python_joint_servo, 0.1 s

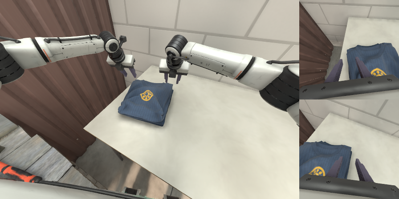R joints 92 10 -88 70 -118 82 67, 656 -51 157, 50 -9 -86, -11 -99 3, 52. L joints 101 35 -104 75 83 -60 -140, 686 212 156, 50 -7 -86, -8 -100 3, 52. Torso joints 333. Base. Head 8 46. Camera 150 11 503, 69 10 -72, 14 -99 0
right.servo_j([1.597, 0.179, -1.534, 1.215, -2.056, 1.434, 1.165])
right.gripper.move(0.052)
left.servo_j([1.756, 0.609, -1.808, 1.312, 1.448, -1.043, -2.440])
left.gripper.move(0.052)
torso.move(0.333)
base.move(0.000, 0.000, 0.000)
head.move(0.141, 0.799)

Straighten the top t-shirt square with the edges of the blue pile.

right.servo_j([1.588, 0.172, -1.525, 1.180, -2.060, 1.418, 1.189])
left.servo_j([1.747, 0.583, -1.807, 1.269, 1.451, -1.041, -2.506])
head.move(0.142, 0.799)
